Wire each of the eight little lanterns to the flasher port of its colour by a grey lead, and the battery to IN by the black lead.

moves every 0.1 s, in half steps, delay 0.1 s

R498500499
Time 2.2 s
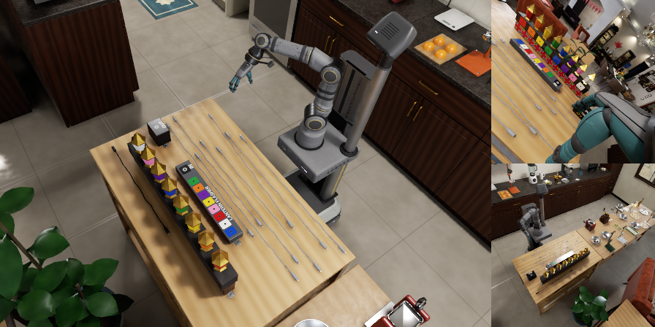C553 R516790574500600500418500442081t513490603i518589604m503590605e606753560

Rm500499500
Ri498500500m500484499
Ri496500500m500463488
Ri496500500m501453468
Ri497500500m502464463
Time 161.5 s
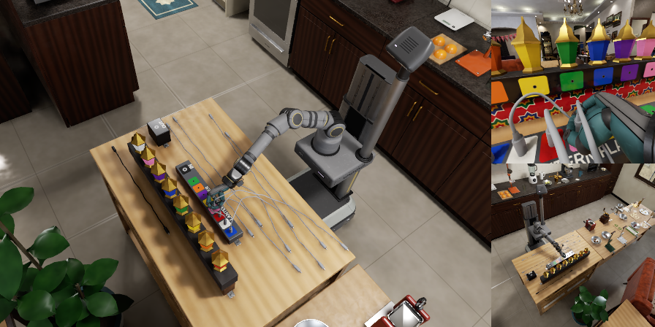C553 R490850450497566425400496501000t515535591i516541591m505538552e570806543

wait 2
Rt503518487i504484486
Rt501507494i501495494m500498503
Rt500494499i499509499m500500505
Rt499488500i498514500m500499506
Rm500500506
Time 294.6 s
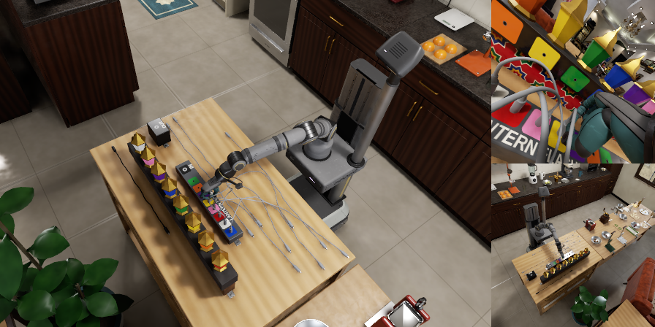C553 R483847461490599488408486464000t515531589i516545591m506537553e581796513

hold
R499532502
R499534502
R499538502
R499540502
hold
R499540502
hold
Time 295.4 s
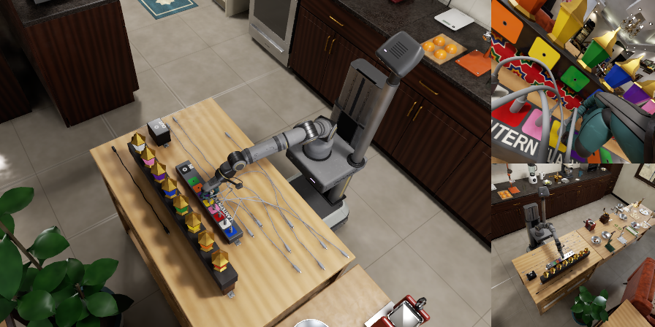C553 R483847461490599487408485464000t515531589i516546591m506537553e581796513

hold
R499542502
R499544502
R499548502
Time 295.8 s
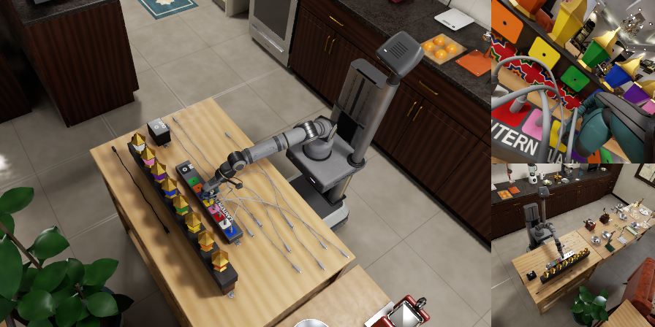C553 R483847461489599487408485464000t515531588i516546591m506537553e581796513

hold
R499548502
R499548502
hold
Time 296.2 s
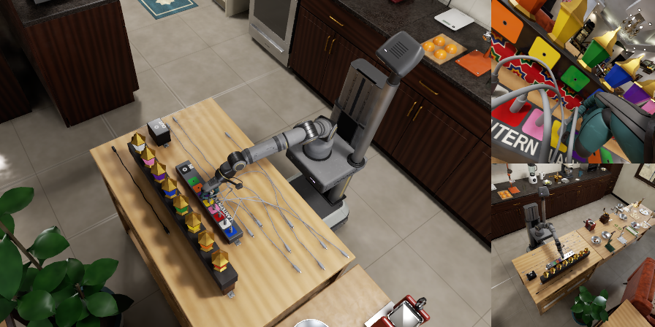C553 R483847461489599487408485464000t516531588i516547590m506537553e581796513

hold
R499538502
R499530502
R499522502
R501514503
R500510504
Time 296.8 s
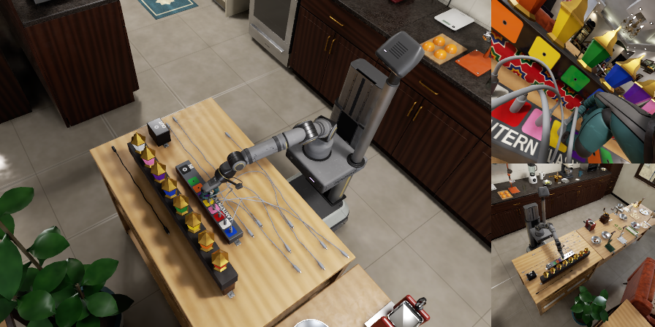C553 R483847461490599487408486464000t515531588i516546590m506537553e581796513

R499510506
R497512510
R497512510
R497512510
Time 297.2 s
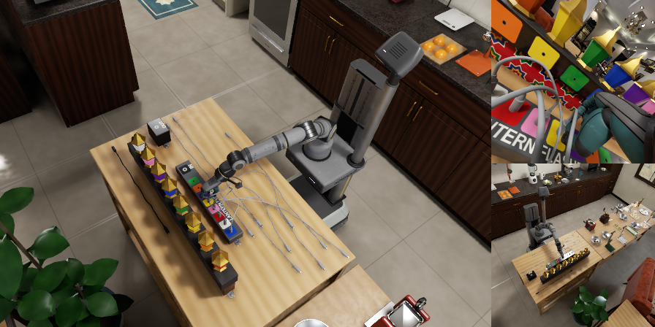C553 R483847462491599488408487464000t516531590i516545592m506537553e581795514

hold
Ri503487491
Rt501513493
hold
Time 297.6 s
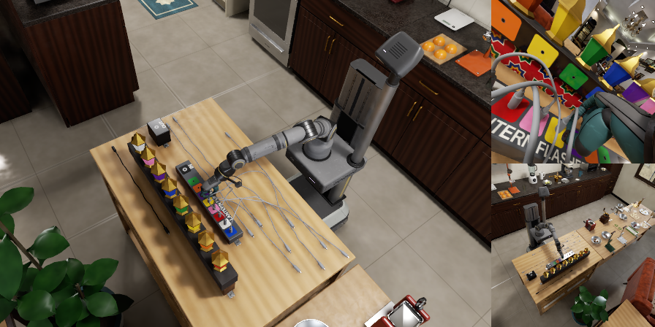C553 R483847463491599488408487464000t516533589i516542590m506537553e581795514

hold
hold
hold
hold
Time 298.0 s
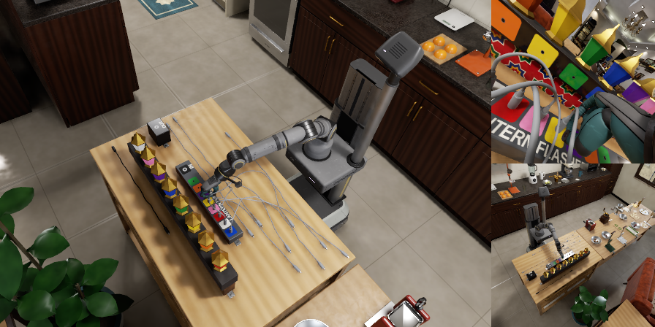C553 R483847463491599488408487464000t516533589i516542590m506537553e581795514

R500502500
R499494502i503488492
Rt500508496i501493495m500500502
R499494502t499499499i500503499m500499504
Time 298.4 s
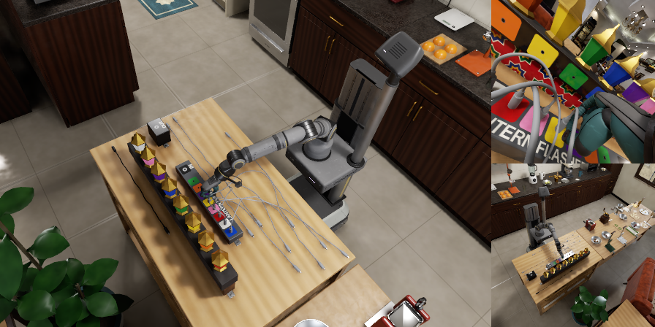C553 R483847463491599489408488464000t516533589i516542591m506537553e581795514

Rt499492501i499510500m500499508
R500498500t499491502i498511501m500501506
Rt499493502m500500505
Ri499504501m500500503
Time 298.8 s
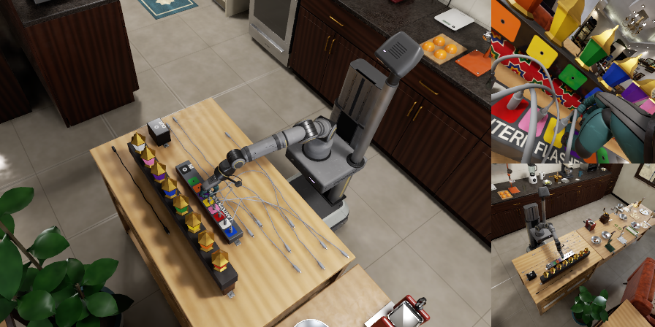C553 R483846463491599489408488464002t515528590i516550591m506536559e581795514

Rt500499500
hold
R499500497501502498500
R501500494502502496500
R503500490503502495500
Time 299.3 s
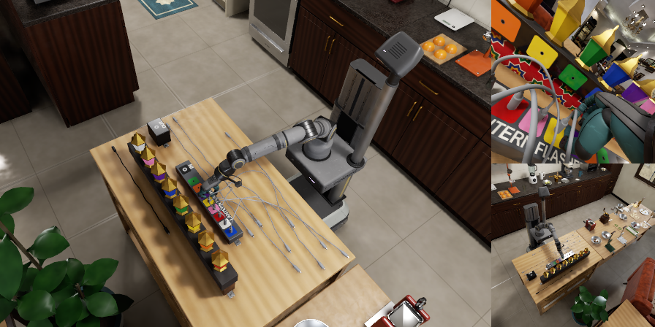C553 R483846463491599489408488464007t515525591i515554592m506536562e581795514

R503500490503500495500
hold
hold
hold
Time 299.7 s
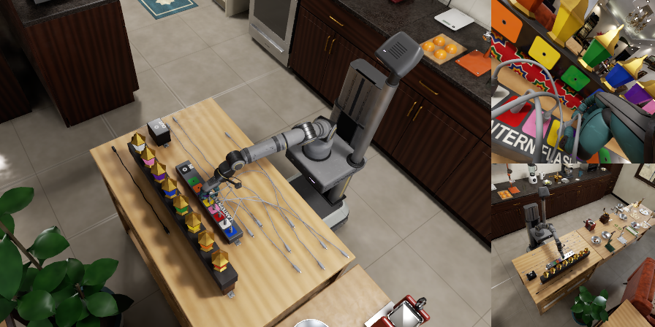C553 R484846461494599490407491464007t515525590i515554592m506536562e580797513

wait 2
R501498498
R502498496t500503500i500497500
Rt500505500i500495500
hold
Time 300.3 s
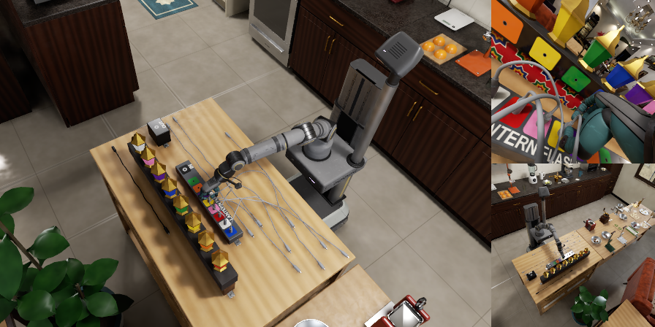C553 R484846461494599490407491464005t515527591i515553592m506536562e580797513

R500500500i501495500
Rt500502500i501495500
Rt500502500i501495500
Rt500498500i500499500
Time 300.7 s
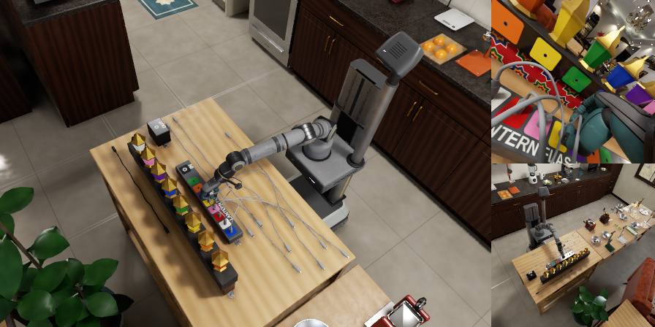C553 R484846461494599490407491464000t515530591i516547592m506536562e580797513

Rt501505497i501493496m500500499
Rt501512493i502488492m500500497
Rt502516491i503485490
Rt502514492i503487491m500500497
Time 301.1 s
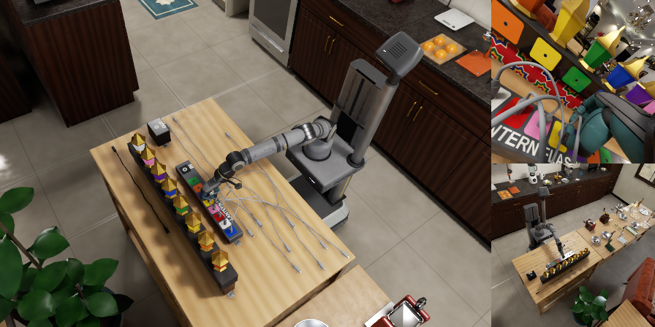C553 R484846461494599490407491464000t515530590i516546592m506537561e580797513

Rt501510495i502491494m500500497
Rt501508496i502492495
R498500504m500500497
R497500505
R496500509i498494496m500500497
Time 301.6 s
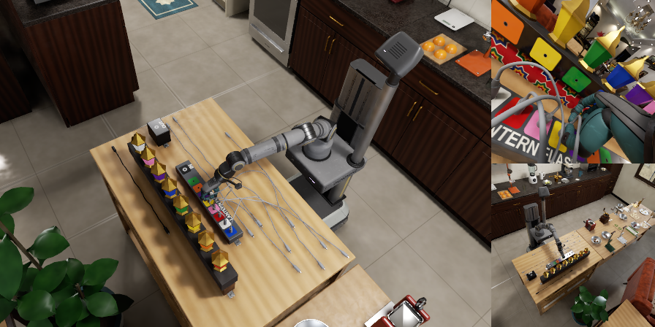C553 R484846461494599490407491464000t515530590i520545592m506537557e580797513

R494498508
Rt501505498i498497499m500500498
R498498504m500501498
Ri499495498
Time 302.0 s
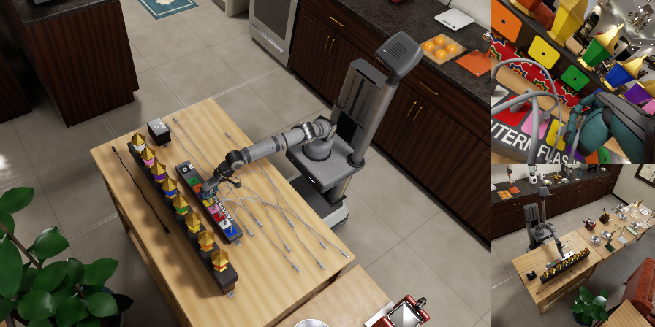C553 R483846462494599490407491464000t514534589i518542590m506537554e580797513

hold
Rt502506497
hold
Ri501495497
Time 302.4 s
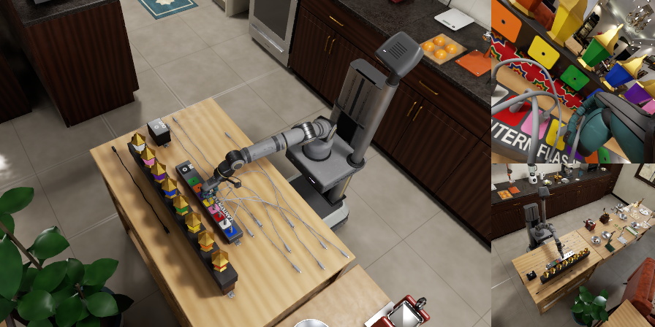C553 R483846462494599490407491464000t514533590i516542590m506538553e580797513

hold
hold
Rt501503499i500499499m500500502
Rt501496500i499507500m500499506
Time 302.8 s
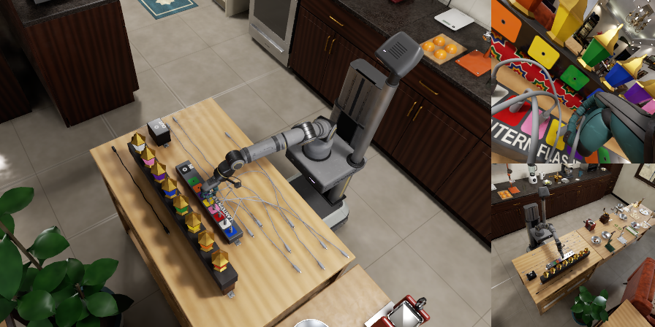C553 R483846462494599490407491464000t514533590i516542590m506538553e580796513

Rt500491502i498512501
Rt500491502i498512501m499499508
Rt500494501i499509502m499500506
Ri499505501m499501506
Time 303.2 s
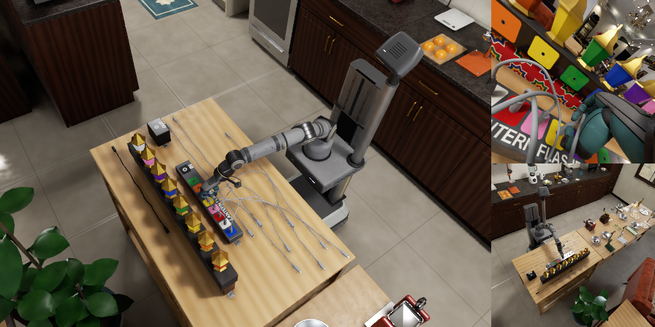C553 R483846462494599490407491464006t514526591i515553591m505536560e580796513

Ri500501500m500501502
hold
R496500503m500500499
R496500505i500499500
R493500505
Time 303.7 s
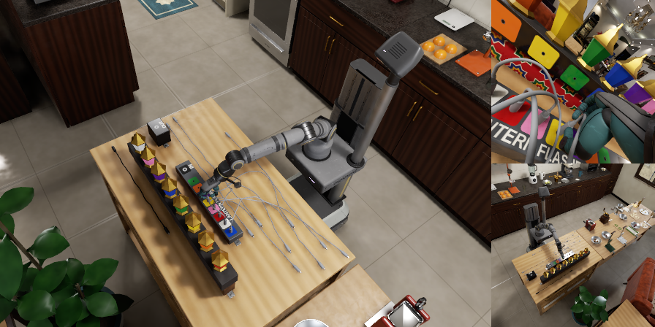C553 R483846462494599490407491464009t514525591i515556592m505537563e580797513

R496500505
R496500505
hold
hold
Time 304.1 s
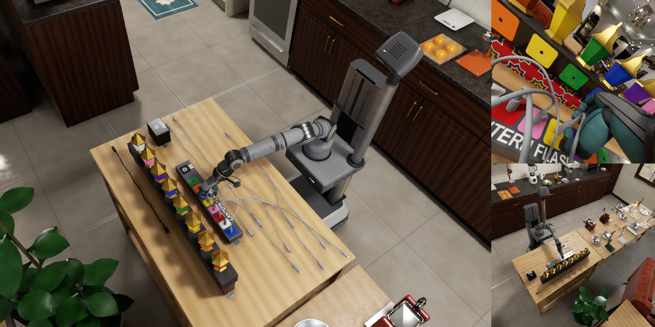C553 R483846463494599490407491464009t514524591i515555592m505537563e579797514

hold
hold
hold
hold
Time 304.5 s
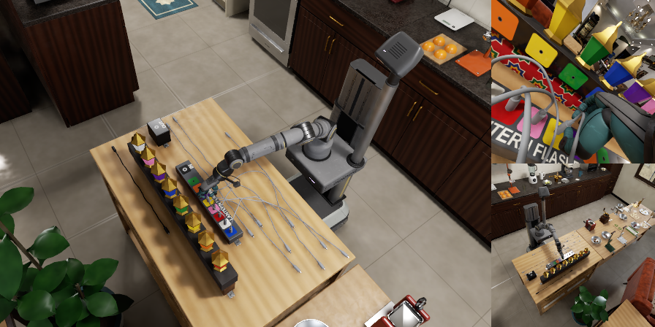C553 R482846463494599490407491464009t514524591i515555592m505537563e579797514

R498498499t500502500i500497500
Rt500504500i500495500
hold
Ri501495500
Rt500502500i501495500
